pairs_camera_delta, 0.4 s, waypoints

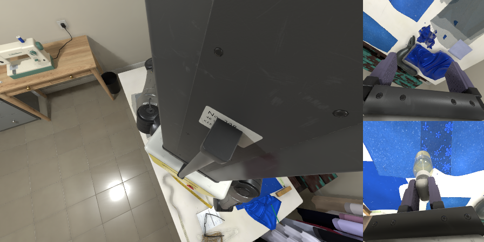R 236 219 1107, -8 39 92, -54 -79 29, 20. L 147 -237 957, -8 39 92, -85 -51 14, 94. Base. Camera 2129, 8 -39 -92

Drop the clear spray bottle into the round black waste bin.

R: position x=+0 y=+0 z=+0 grip=-20 | L: position x=+0 y=+0 z=+0 | base forward=+64 left=+98 turn_left=-0.2
